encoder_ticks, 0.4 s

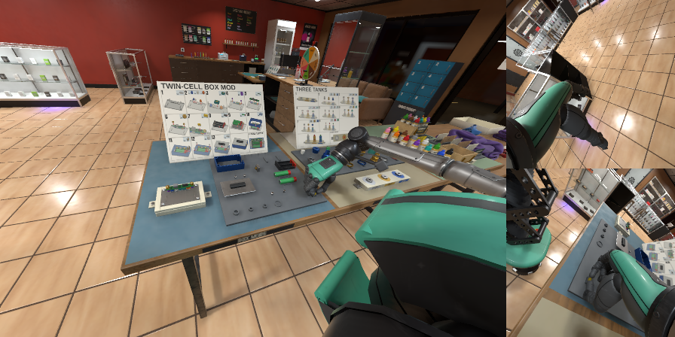R joints 96 114 -97 98 130 -81 -92, 290 -504 13, 2 4 -100, 34 94 5, 0, tips 18 35 106, 18 56 108, 6 43 69, -10 40 61, -21 39 55. L joints 109 68 -60 106 69 -112 58, 477 360 298, 0 0 -100, -85 -53 0, 96, tips 15 12 123, 21 -106 124, 4 -106 125, -13 -107 122, -28 -104 102. Torso joints 232. Base. Head -40 30. Camera 130 -58 399, 59 -56 -59, -64 -76 9
3145,3340,948,3163,3523,1127,1004,0,18,35,106,18,56,108,6,43,69,-10,40,61,-21,39,55,3287,2817,1363,3255,2828,777,2705,96,15,12,123,21,-106,124,4,-106,125,-13,-107,122,-28,-104,102,232,0,0,2048,1589,2389

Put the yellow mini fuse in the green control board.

3146,3343,962,3166,3523,1117,1013,0,18,38,104,20,52,106,6,43,65,-10,41,58,-21,40,53,3287,2818,1363,3255,2828,777,2704,96,15,12,123,21,-106,124,4,-106,125,-13,-107,122,-28,-104,102,232,0,0,2048,1590,2389
